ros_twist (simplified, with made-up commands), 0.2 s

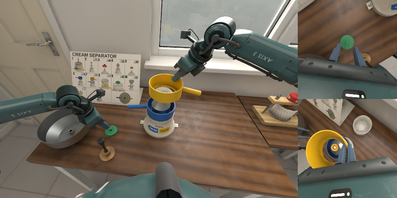R 538 -51 269, 31 38 -87, 77 -63 0, 5. L 417 249 83, 24 -23 -94, -70 -71 -1, 38. Base. Camera 112 10 532, 73 9 -67, 12 -99 0

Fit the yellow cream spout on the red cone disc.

right_twist: {linear: {x: 0.023, y: 0.031, z: -0.105}, angular: {x: 0.00, y: 0.00, z: 0.00}}
right_gripper: {position: 0.000}
left_twist: {linear: {x: 0.000, y: 0.000, z: 0.000}, angular: {x: 0.00, y: 0.00, z: 0.00}}
left_gripper: {position: 0.038}
cmd_vel: {linear: {x: 0.000, y: 0.000}, angular: {z: 0.00}}
